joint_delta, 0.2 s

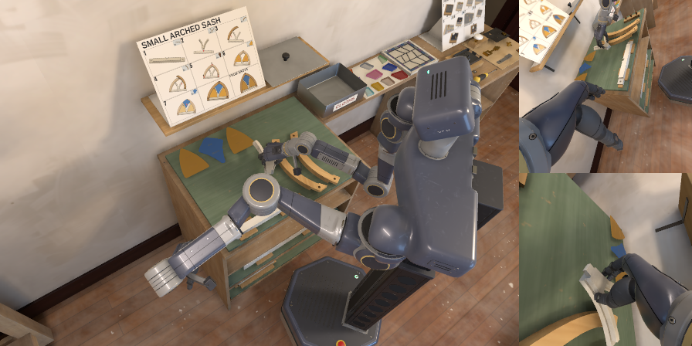R joints 44 0 -39 97 1 -54 -33, 487 -245 98, 15 -33 -93, 93 36 2, 36, tips 17 24 126, 22 74 129, 2 77 131, -10 40 66, -21 39 60. L joints 2 92 106 57 -78 -107 -141, 521 341 279, -1 0 -100, -9 100 0, 96, tips 15 12 123, 21 -106 124, 4 -106 125, -13 -107 122, -28 -104 102. Torso joints 738. Base. Camera 249 655 1314, 17 -55 -81, -93 -35 4

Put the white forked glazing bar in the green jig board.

R479483491512541500423485t500519496i500490499m501489498l500500500 B500500500
